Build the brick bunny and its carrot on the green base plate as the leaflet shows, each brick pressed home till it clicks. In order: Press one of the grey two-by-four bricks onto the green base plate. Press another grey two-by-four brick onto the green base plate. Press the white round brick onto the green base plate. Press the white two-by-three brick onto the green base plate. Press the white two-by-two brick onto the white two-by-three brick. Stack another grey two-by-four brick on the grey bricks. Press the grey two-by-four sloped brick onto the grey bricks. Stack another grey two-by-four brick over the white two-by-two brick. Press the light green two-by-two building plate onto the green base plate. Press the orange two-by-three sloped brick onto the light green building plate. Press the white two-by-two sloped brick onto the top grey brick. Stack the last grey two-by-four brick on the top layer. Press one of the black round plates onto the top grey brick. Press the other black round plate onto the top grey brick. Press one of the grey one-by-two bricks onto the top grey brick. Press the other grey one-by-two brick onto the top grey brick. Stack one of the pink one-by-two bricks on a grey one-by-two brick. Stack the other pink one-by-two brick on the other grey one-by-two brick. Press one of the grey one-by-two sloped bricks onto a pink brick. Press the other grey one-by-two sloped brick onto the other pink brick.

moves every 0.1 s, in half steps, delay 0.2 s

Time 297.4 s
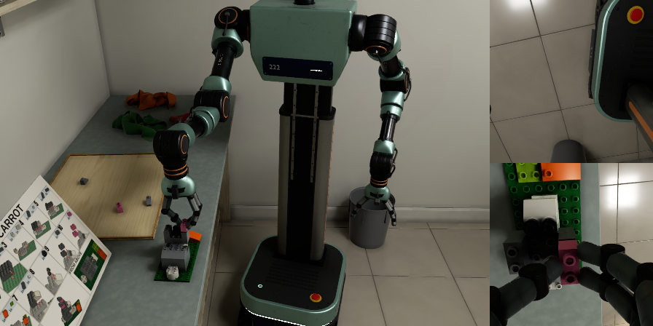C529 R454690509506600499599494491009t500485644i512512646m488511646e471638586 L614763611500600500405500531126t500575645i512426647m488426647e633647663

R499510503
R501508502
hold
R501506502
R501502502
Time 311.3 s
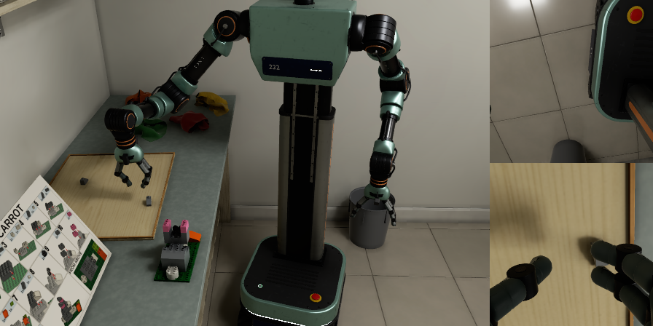C529 R407701582505599511600495496031t500476645i512523646m488523647e432653647 L614763611500600500405500531126t500575645i512426647m488426647e633648663

R510512561504500498500
R506506537
hold
hold
R502500499500500500500
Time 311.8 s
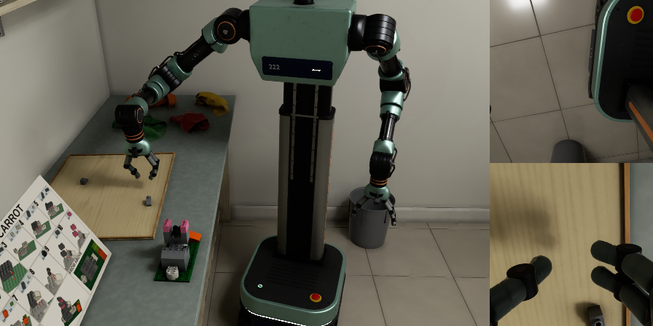C529 R409705600506599514600495496031t500476645i512523646m488523647e425643668 L614763611500600500405500531126t500575645i512426647m488426647e633648663

hold
R501498502
hold
hold
B500499505
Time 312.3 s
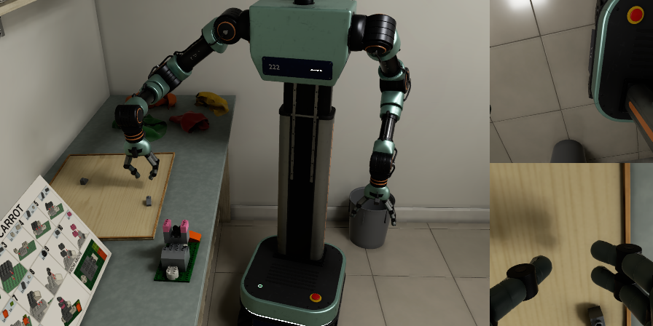C529 R409705600506599514600495496031t500476645i512523646m488523647e425642668 L614763611500600500405500531126t500575645i512426647m488426647e633648663

B500496519
B500493537
B501491549
B501490549
B500492539
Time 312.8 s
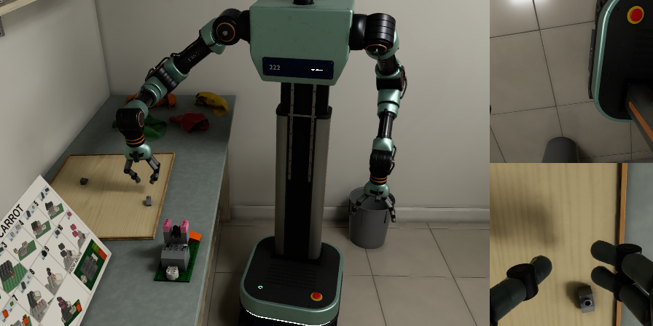C529 R412705587504599514600495506031t500476645i512523646m488523647e421642657 L615763619500600500402500521126t500575645i512426647m488426647e629648672

B500496523
hold
hold
hold
hold
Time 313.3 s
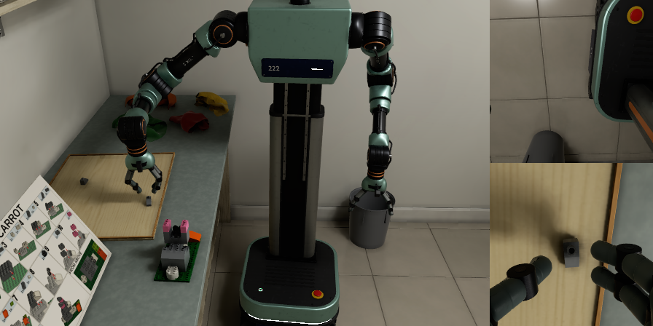C529 R415705577503599515599495514031t500476645i512523646m488523647e419643647 L615763625500600500401500514126t500575645i512426647m488426647e625648679

hold
R500520500
R502540500500498502500
R504546499
R504538499
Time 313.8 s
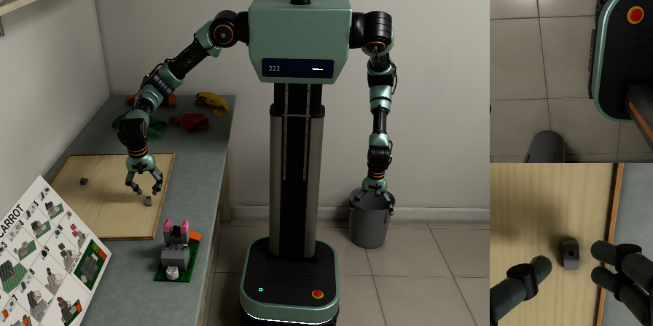C529 R415709577503599515599495514031t500476645i512523646m488523647e422646647 L615763624500600500401500514126t500575645i512426647m488426647e625648679

R502522501
hold
hold
R500498500
Rt500504500i500496500m500496500
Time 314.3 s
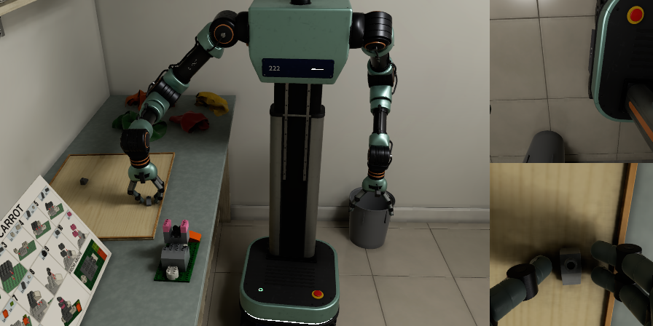C529 R415715577502599515599495515031t500476645i512523646m488523647e425650646 L615763624500600500401500514126t500575645i512426647m488426647e625648679

Rt500505500m500495500
Ri500495500m500495500
Rt500505500i500495500m500495500
Rt500505500i500495500m500495500
Ri500495500m500495500
Rt500505500i500495500m500495500
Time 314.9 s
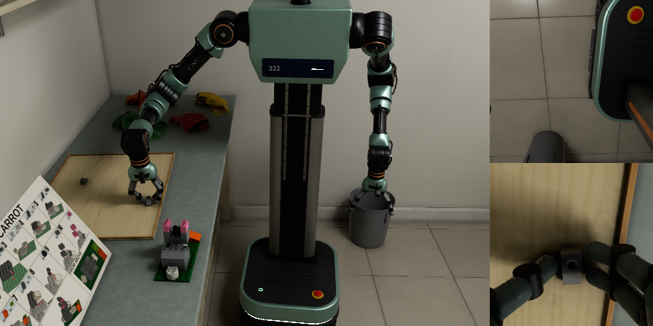C529 R415715577502599515599496515019t500482645i512518646m488518647e425650646 L615763624500600500401500514126t500575645i512426647m488426647e625648679

Rt500505500i500495500m500495500
Rt500504499i500497499m500496499
Rt500514493i500490495m500489495
Rt500523488i500483492m500482492
Rt500525486i500481491m500480490
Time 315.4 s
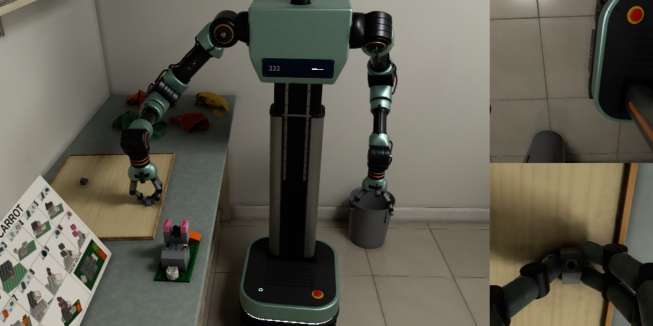C529 R415715577502599515599496515011t500485646i512514647m488513647e425650646 L615763624500600500401500514126t500575645i512426647m488426647e625648679

R502494500i500480491
R501470498498504500500m500480490
R502448491499512502500m500480491
R508450467497536505500
R514462439496560509500
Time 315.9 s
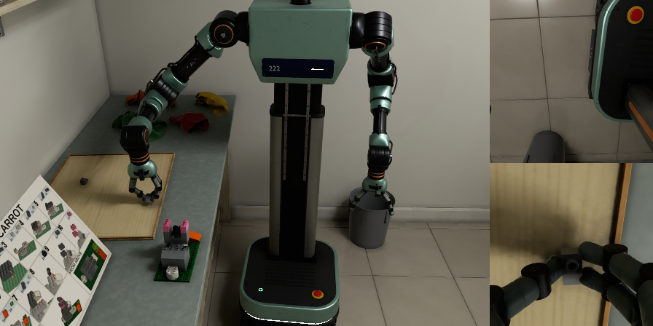C529 R415709576502599514599497510009t500487645i512513646m488513646e422647646 L615763624500600500401500514126t500575645i512426647m488426647e625648679

R515470428496572509500
R516470424494576510500
R515472426494578510500
R515472428494576508500
R518472430494574508500
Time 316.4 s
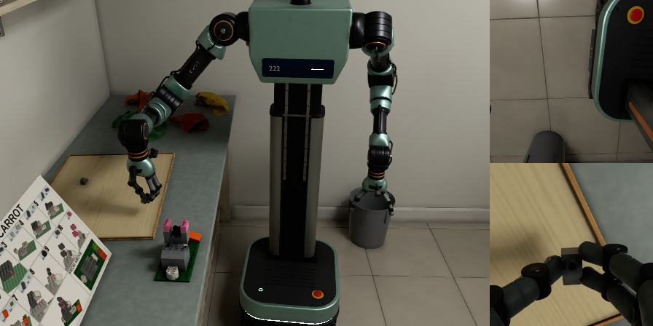C529 R418700557501600508584503447009t500487645i512513646m488513646e430654629 L615763624500600500401500514126t500575645i512426647m488426647e625648679

R519470427494578508500
R522472431493578506500
R526472432493576504500
R529472435493574504500
R532470436491576504500
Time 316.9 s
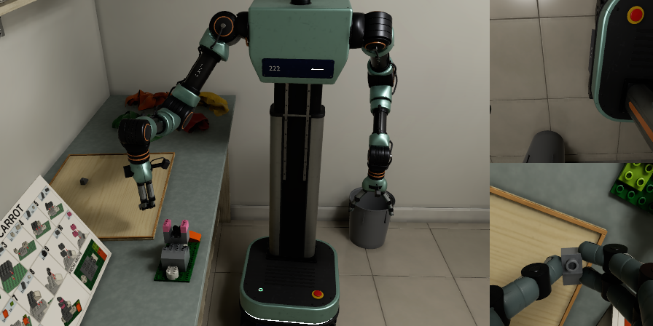C529 R423693537500600502527502404009t500487645i512513646m488513646e441655610 L615763624500600500401500514126t500575645i512426647m488426647e625648679

R534472438490578502500
R538472439492578500500
R543472440491576498500
R544472444491576498500
R548470445489578499500
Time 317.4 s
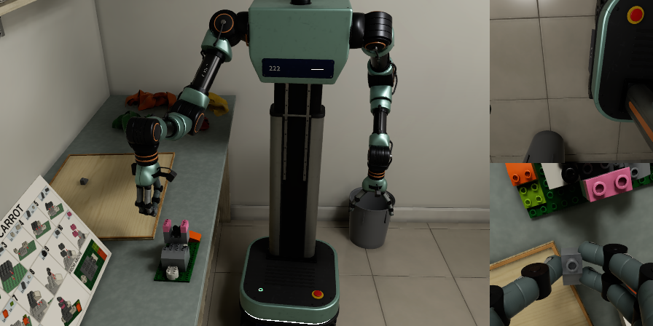C529 R433686519498600496456496410009t500487645i512513646m488513646e452651595 L615763624500600500401500514126t500575645i512426647m488426647e625648679

R549472447489574499500
R550472444490576494500
R549472447490576494500
R549472449490574494500
R546478452490568492500
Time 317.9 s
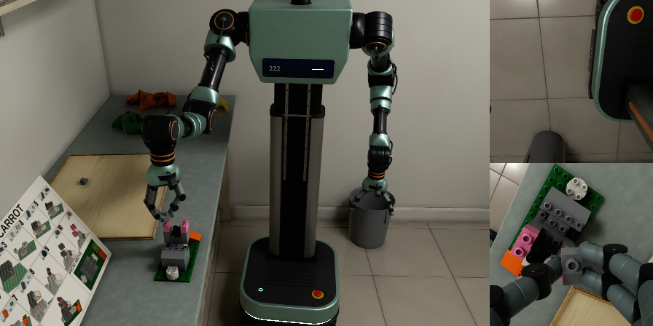C529 R446679502496599489407492463009t500487645i512513646m488513646e463645583 L615763624500600500401500514126t500575645i512426647m488426647e625648679

R533500465492548494500
R517522484495526497500
R505520497498510499500
hold
hold
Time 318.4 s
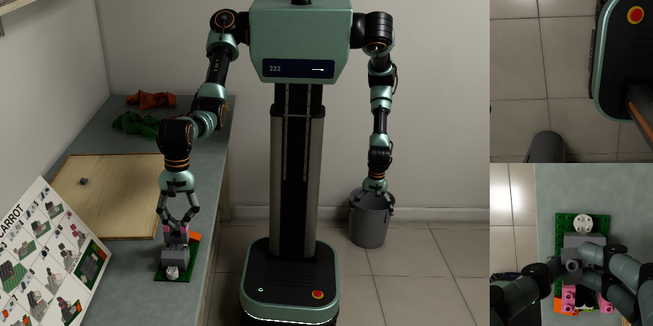C529 R453680494495599486400496501009t500487645i512513646m488513646e469641578 L615763624500600500401500514126t500575645i512426647m488426647e625647679

hold
B497500495
B490502483
B483503470
B481503467
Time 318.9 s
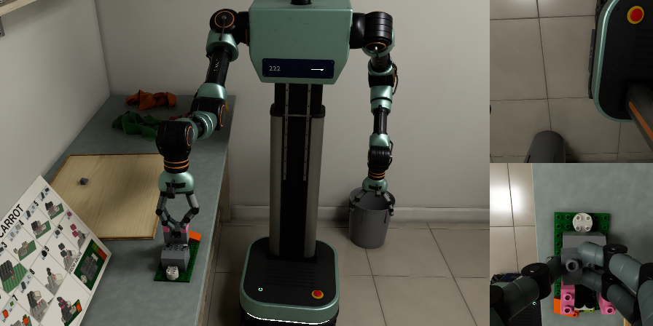C529 R450680497495599486400496503009t500487645i512513646m488513646e468641582 L615763624500600501401500516126t500575645i512426647m488426647e626647679

B487502478
hold
hold
hold
hold
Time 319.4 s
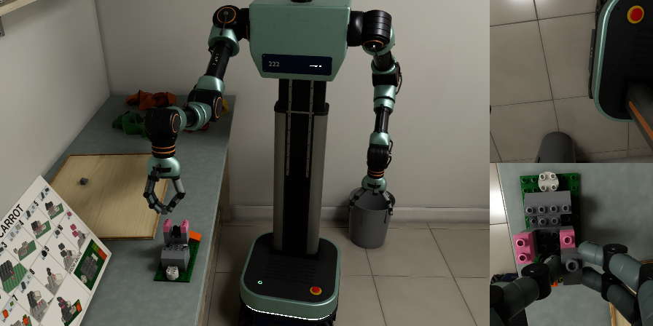C529 R442679511494599486401496510009t500487645i512513646m488513646e465641593 L615763626500600500403500523126t500575645i512426647m488426647e629647679

hold
hold
hold
hold
hold
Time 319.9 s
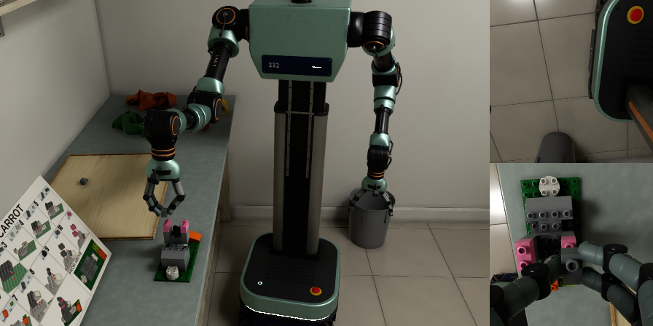C529 R442679510494599486401496510009t500487645i512513646m488513646e465641592 L615763625500600500403500522126t500575645i512426647m488426647e629647679

hold
R501508502499500503500
R503520503500500506500
R503520503
R501518502
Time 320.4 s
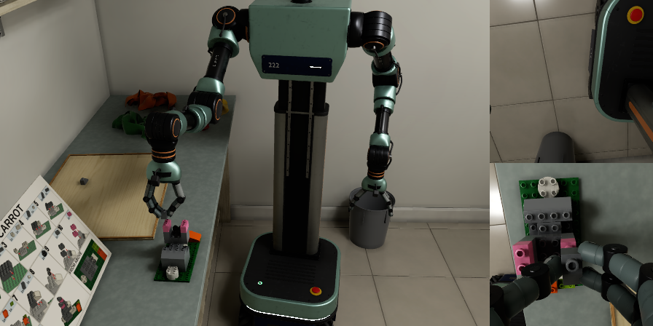C529 R442681509493599486401494510009t500487645i512513646m488513646e465642592 L615763625500600500403500522126t500575645i512426647m488426647e629648679

R498514501
R499512503
R499506503
hold
hold
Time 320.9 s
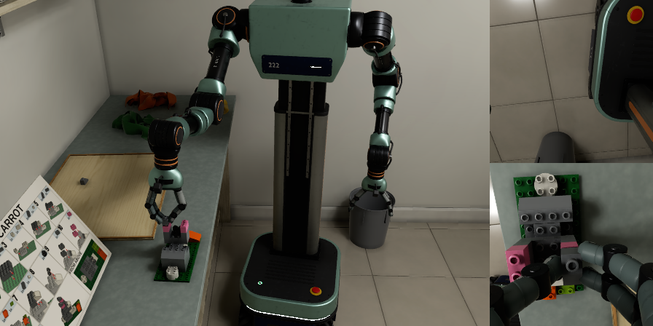C529 R442686509492599486401493510009t500487645i512513646m488513646e466643593 L615763625500600500403500522126t500575645i512426647m488426647e629647679

R499504503
R499508504
R501510504
R501510504t500523488m500479490
hold
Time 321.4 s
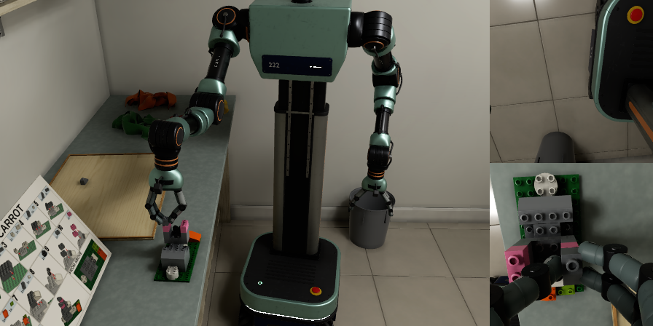C529 R442687509491599486401493510009t500487644i512513646m488513646e466643593 L615763625500600500403500522126t500575645i512426647m488426647e629648679

hold
R499506503
R499502503
R499500503
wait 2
Rt500512495i500489496m500489496
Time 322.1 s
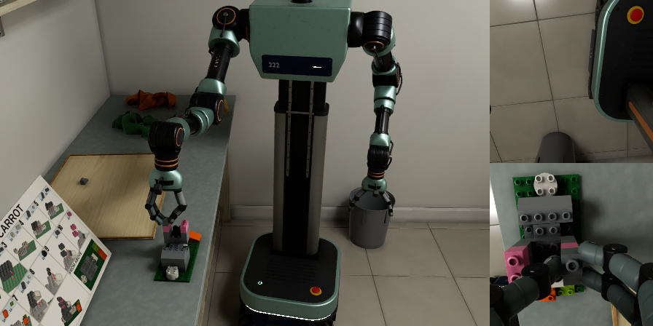C529 R442687509492599486401493510010t500486645i512514646m488513646e466643593 L615763625500600500403500522126t500575645i512426647m488426647e629648679

Rt500501500i500499500m500499500
Rt500499500i500501500m500501500
R501500502t500498500i500503500m500503500
Rt500497500i500504500m500504500
Rt500492500i500508500m500509500
Rt500491500
Rt500494500m500505500
hold
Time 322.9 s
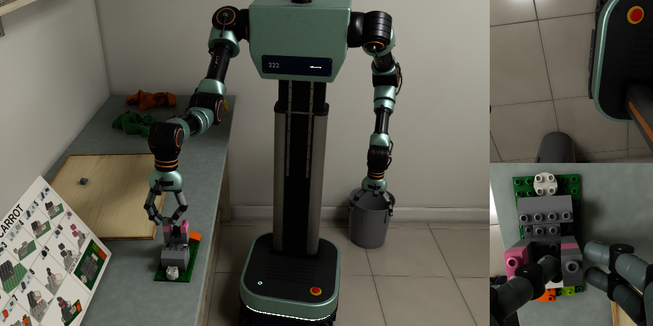C529 R442687509492599486401493510023t500480645i512520646m488520647e466643593 L615763625500600501403500522126t500575645i512426647m488426647e629648679

hold
R499482503
R498456505500498500500
R477454525501480502500
R448484558504450505500
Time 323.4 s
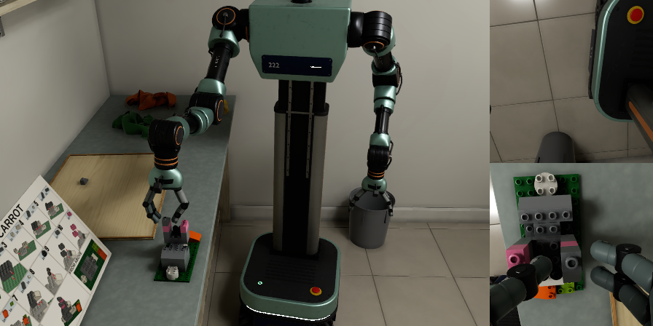C529 R442682510492599486401493509030t500476645i512523646m488523647e466642593 L615763625500600501403500523126t500575645i512426647m488426647e629647679

R427508582505432507500
R417518590505424507500 L499498503
R419522589505422507500
R421522589505422509500
R421522589505422509500
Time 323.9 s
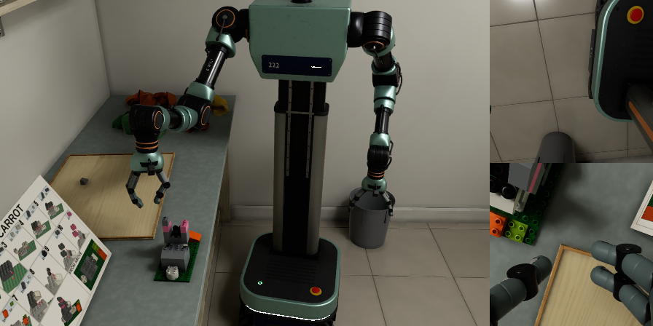C529 R423684530494599485414487450030t500476645i512523646m488523647e450652610 L615763625500600500403500522126t500575645i512426647m488426647e629647679

R421520589505424507500
R422520586505424507500
R419522589503422509500
R421520589501422508500
R423520588503424508500
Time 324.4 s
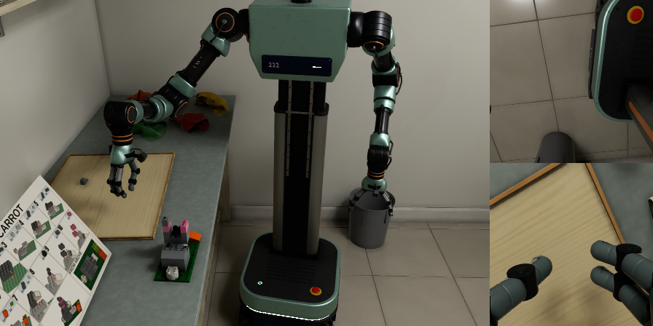C529 R402690555496599486472485405030t500476645i512523646m488523647e429649637 L615763625500600500403500522126t500575645i512426647m488426647e629647679

R422520586503424508500
R421520589501422508500
R421520589501422508500
R421520589501422508500
R425520583499424509500
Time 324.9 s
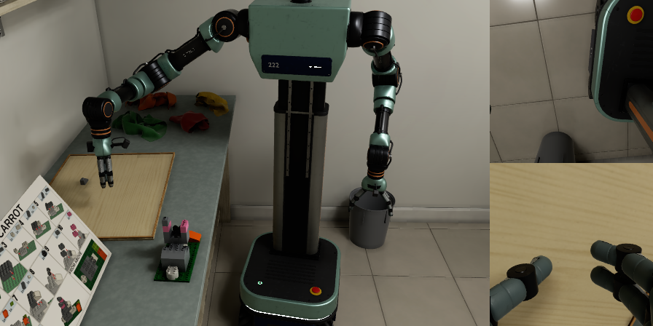C529 R380696580499599486544488411030t500476645i512523646m488523647e414633660 L615763625500600500403500523126t500575645i512426647m488426647e629647679

R428518580499428509500
R428518580499430509500
R431518577499430509500
R436516573499434509500
R452512557500450506500
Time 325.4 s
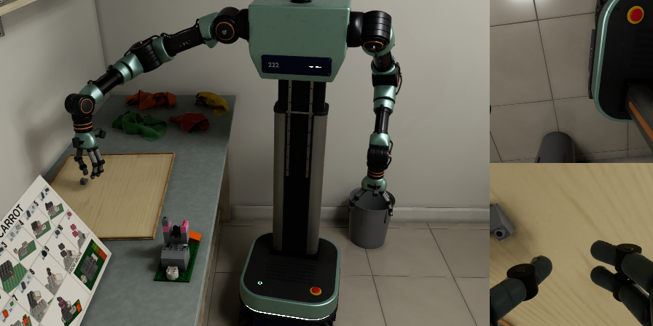C529 R359702602502599485591492460030t500476645i512523646m488523647e409620667 L615763625500600500403500522126t500575645i512426647m488426647e629647679

R467508539501466504500
R487504517501482502500
hold
hold
hold
